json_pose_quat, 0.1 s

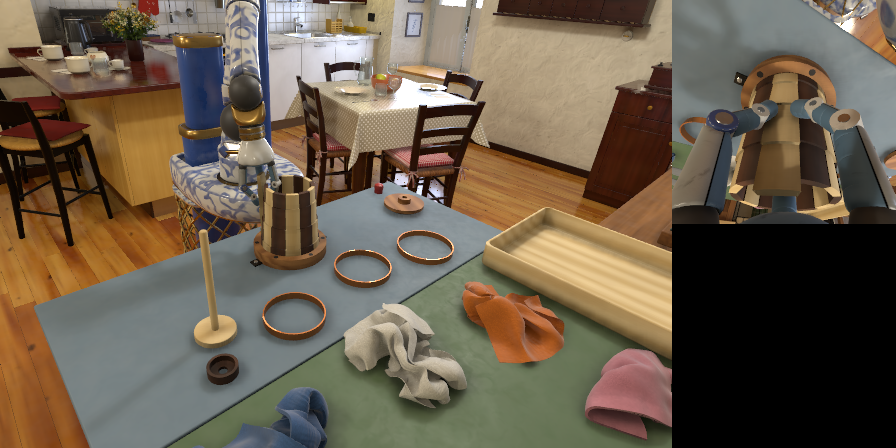R 333 -99 132, 15 3 -99, 4 100 4, 16, tips 0 -16 148, 15 7 147, -13 8 148. Base. Camera 1162 -596 598, -65 58 -49, 65 76 4
{"arm": {"position": [0.333, -0.099, 0.132], "rotation": [0.077, 0.022, 0.997, 0.018], "gripper": 0.016, "thumb": [0.000, -0.016, 0.148], "index": [0.015, 0.007, 0.147], "middle": [-0.013, 0.008, 0.148]}, "base": [0.000, 0.000, 0.000]}

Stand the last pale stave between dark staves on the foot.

{"arm": {"position": [0.330, -0.101, 0.131], "gripper": 0.001, "thumb": [0.000, -0.011, 0.146], "index": [0.007, 0.011, 0.145], "middle": [0.003, -0.002, 0.139]}}
